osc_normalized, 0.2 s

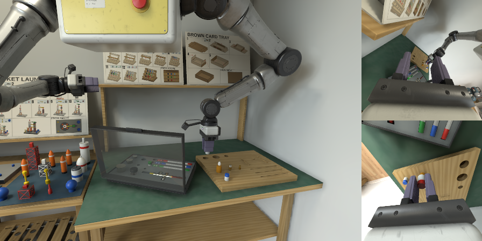R 186 -264 138, 0 0 -100, 97 23 0, 17. L 255 250 390, 47 -88 0, -76 -41 50, 47. Base. Camera -562 -199 422, 97 7 -22, 7 -100 2

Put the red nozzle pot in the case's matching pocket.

[0.128, 0.332, 0.017, -0.002, 0.001, 0.369, 0.74, 0.000, 0.000, 0.000, 0.000, 0.000, 0.000, 0.01, 0.000, 0.000, 0.000]
